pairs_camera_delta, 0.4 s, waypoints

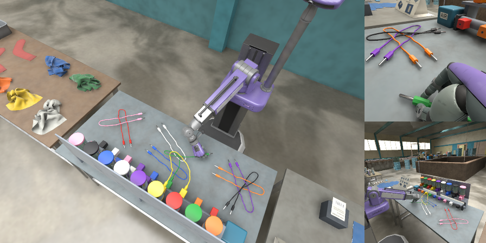R 169 229 1423, 50 35 79, 18 85 -49, 0, tips 15 40 120, 16 64 122, 6 34 82, -8 30 72, -16 31 63. Base. Camera 1309, 6 -56 -83

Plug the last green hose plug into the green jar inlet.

position x=-6 y=-21 z=-67 rotation rx=-0.8 ry=+4.9 rz=+8.4 grip=+1 thumb thumb_x=+2 thumb_y=+12 thumb_z=-5 index index_x=+2 index_y=-13 index_z=-3 middle middle_x=+1 middle_y=-2 middle_z=-7 ring ring_x=+0 ring_y=-1 ring_z=-7 little little_x=+0 little_y=-1 little_z=-5 | base forward=+0 left=+0 turn_left=+0.0
